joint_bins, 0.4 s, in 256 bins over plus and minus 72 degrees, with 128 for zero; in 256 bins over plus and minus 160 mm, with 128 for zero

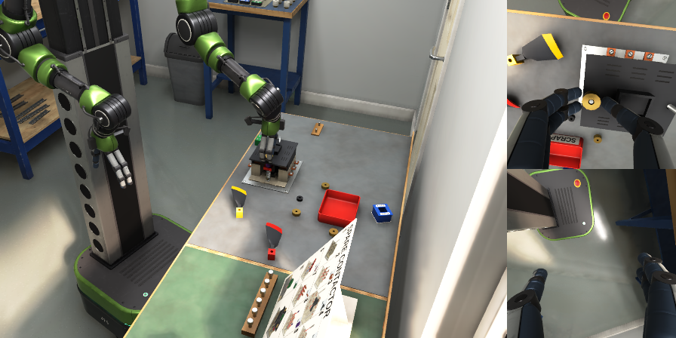R joints -7 -31 106 6 -112 11, 176 -201 888, 4 -1 -100, 100 -5 4, 126, tips 0 -75 146, 12 74 147, -12 74 147. L joints -10 9 66 -32 -94 -58, 469 202 862, 2 -6 -100, -32 95 -6, 27, tips 0 23 145, 12 -22 146, -12 -22 146. Torso joints 841. Base. Camera 1186 -874 1732, -48 66 -58, 80 60 2

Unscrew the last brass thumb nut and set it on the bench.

128 128 128 128 128 128 255 128 128 128 128 128 128 128 128 128 130 115 143 128 181 50 37 128 129 129 128 129 129 128 129 129 128 128 128 128
